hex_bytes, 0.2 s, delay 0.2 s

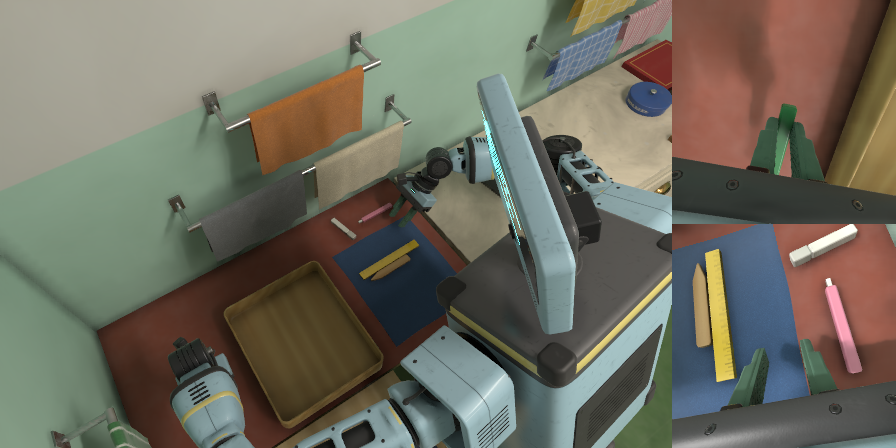R 150 1177 803, -49 81 -32, -53 1 84, 36. L -319 1149 303, 0 100 0, 88 0 48, 15. Base. Camera 1220, -3 83 55, 100 3 0

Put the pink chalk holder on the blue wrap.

82A94385480482B7FCACD8459177418028008EBEE0800800800
